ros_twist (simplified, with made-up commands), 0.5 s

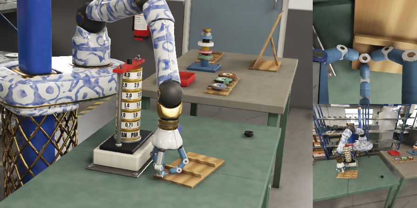R 19 -520 748, 0 1 -100, 2 -100 -1, 24, tips 0 -20 133, 16 10 132, -17 10 133. Base. Camera -891 -1651 1384, 58 76 -28, 80 -60 4

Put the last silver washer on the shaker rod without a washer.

twist: {linear: {x: 0.000, y: 0.000, z: 0.000}, angular: {x: 0.00, y: 0.00, z: 0.01}}
gripper: {position: 0.014}
thumb: {thumb_x: 0.000, thumb_y: 0.010, thumb_z: 0.001}
index: {index_x: -0.007, index_y: -0.004, index_z: 0.000}
middle: {middle_x: 0.009, middle_y: -0.005, middle_z: 0.000}
cmd_vel: {linear: {x: 0.000, y: 0.000}, angular: {z: 0.000}}
